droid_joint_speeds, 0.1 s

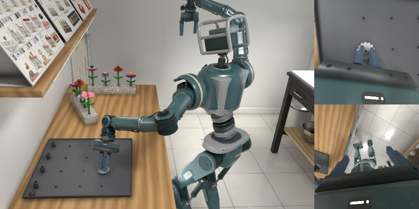R joints 160 15 -131 67 -26 108 -143, 395 -132 485, 0 0 -100, 0 -100 0, 110. L joints 90 122 -107 107 -123 86 118, 110 675 29, -30 40 -86, 80 60 0, 16. Torso joints 386. Base. Camera -841 1236 899, 66 -61 -45, -66 -75 4

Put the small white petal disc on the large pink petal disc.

[0.00, 0.00, 0.00, 0.00, 0.00, 0.00, 0.00, 0.00, 0.00, 0.00, 0.00, 0.00, 0.00, 0.00, 0.00, 1.00, 0.000, 0.000, 0.000, 0.00]
